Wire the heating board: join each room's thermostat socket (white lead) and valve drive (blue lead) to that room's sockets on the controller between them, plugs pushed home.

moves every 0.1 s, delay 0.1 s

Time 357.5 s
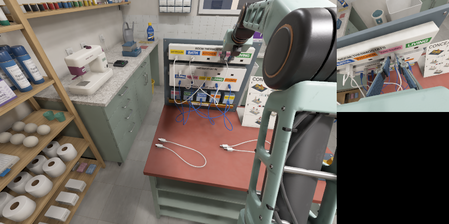C540 R573560428511569571599500485023e545512293

R489489452499491499500
R482502448497487499500
R473512448496484499500
R466518452496481498500
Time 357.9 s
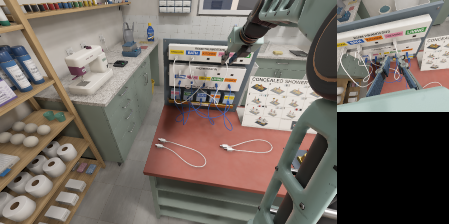C540 R565559407500571570600498502023e544504272

R463521454496479498500
R462522455496478498500
R461522456495477498500
R460523458495476498500
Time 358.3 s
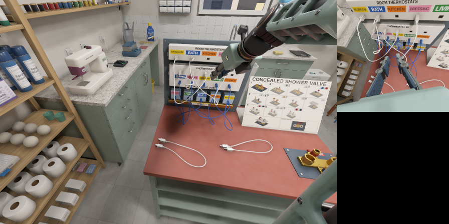C540 R549568387481575564594495534023e541502258

R460525461495476498500
R460528465495476498500
R459532467495476498500
R459537473495476497500
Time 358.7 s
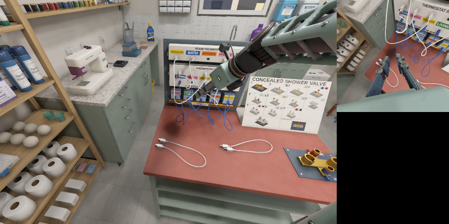C540 R531580371464579549576495564023e540502253

R459541479495476497500
R462544487495478498500
R463548493496480498500
R465550499497481498500
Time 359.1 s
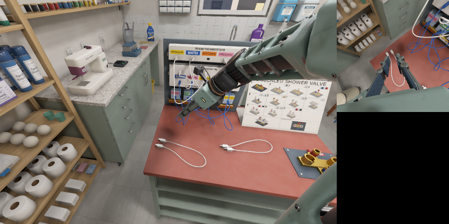C540 R514600364454584530550497586023e541502264

R468551504497483498500
R472552506497486499500
R475553506498489499500
R480551505500494499500
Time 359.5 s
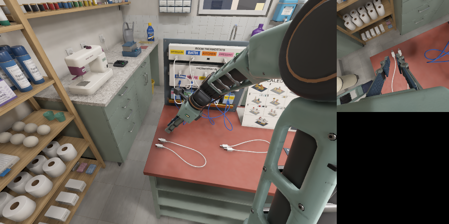C540 R500626366451586514528500596023e541508286

R485546504501498500500
R490538503
R493532503
R496521502
